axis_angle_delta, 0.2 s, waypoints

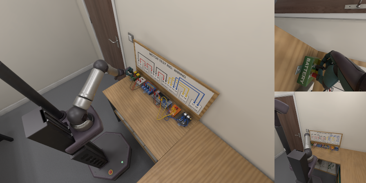R 696 314 873, 62 -51 -60, 61 79 -4, 0, tips 17 36 105, 18 57 108, 6 45 63, -10 43 56, -22 42 51. Base. Camera 174 -523 1862, 33 50 -80, 78 -62 -7

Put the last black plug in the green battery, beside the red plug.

position: -0.3 -0.2 -1.1; rotation: -0.74 0.60 0.31 0.2; thumb: 0.4 2.0 -1.2; index: 0.5 -2.1 -1.5; ring: 0.0 0.0 0.0; little: 0.0 0.0 0.0
base: 0.0 0.0 0.0
